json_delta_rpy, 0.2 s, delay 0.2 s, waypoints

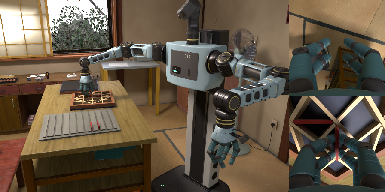R 373 -636 49, -1 4 -100, 95 31 1, 0, tips 19 -7 130, 19 8 131, -19 8 131, -19 -8 130. L 424 482 89, 0 5 -100, 99 -14 0, 24, tips 19 20 131, 19 -20 131, -19 -20 130, -19 21 131. Base. Camera 1133 915 587, -60 -74 -31, -77 63 0

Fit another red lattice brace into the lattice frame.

{"right": {"position": {"x": -1.5, "y": 1.1, "z": -4.4}, "rotation": {"roll": -1.1, "pitch": -0.3, "yaw": -0.1}, "thumb": {"thumb_x": 0.0, "thumb_y": 27.1, "thumb_z": -18.0}, "index": {"index_x": 0.0, "index_y": -42.9, "index_z": -38.9}, "middle": {"middle_x": 0.0, "middle_y": -41.8, "middle_z": -37.3}, "ring": {"ring_x": 0.0, "ring_y": 39.0, "ring_z": -33.0}}, "left": {"position": {"x": -0.2, "y": 0.8, "z": -0.7}, "rotation": {"roll": -0.2, "pitch": -0.1, "yaw": 0.0}, "thumb": {"thumb_x": 0.0, "thumb_y": 0.2, "thumb_z": -0.4}, "index": {"index_x": 0.0, "index_y": -1.0, "index_z": 0.0}, "middle": {"middle_x": 0.0, "middle_y": -0.1, "middle_z": 0.0}, "ring": {"ring_x": 0.0, "ring_y": 0.1, "ring_z": 0.0}}}
